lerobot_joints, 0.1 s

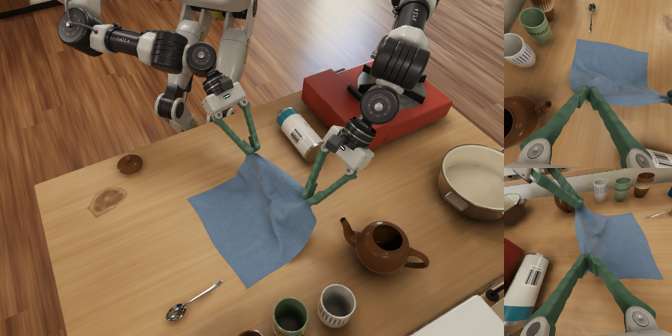R joints 90 -16 -80 76 -26 -49 -108, 545 357 819, 46 66 -59, 82 -58 0, 2. L joints 104 74 -72 86 -55 11 -117, 654 530 830, 45 -36 -82, -63 -78 0, 2. Torso joints 317. Camera 1180 557 1559, -60 -19 -78, -30 95 0
{"right_j1.pos": 90.1, "right_j2.pos": -15.6, "right_j3.pos": -79.8, "right_j4.pos": 76.3, "right_j5.pos": -26.2, "right_j6.pos": -48.6, "right_j7.pos": -107.8, "right_grip.pos": 1, "left_j1.pos": 103.6, "left_j2.pos": 74.5, "left_j3.pos": -72.3, "left_j4.pos": 86.0, "left_j5.pos": -55.4, "left_j6.pos": 11.3, "left_j7.pos": -116.8, "left_grip.pos": 1, "t1.pos": 316.6}

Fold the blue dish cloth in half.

{"right_j1.pos": 90.6, "right_j2.pos": -14.2, "right_j3.pos": -78.6, "right_j4.pos": 76.8, "right_j5.pos": -27.2, "right_j6.pos": -48.0, "right_j7.pos": -107.6, "right_grip.pos": 3, "left_j1.pos": 106.5, "left_j2.pos": 71.3, "left_j3.pos": -71.7, "left_j4.pos": 84.2, "left_j5.pos": -59.5, "left_j6.pos": 9.5, "left_j7.pos": -116.0, "left_grip.pos": 2, "t1.pos": 316.7}
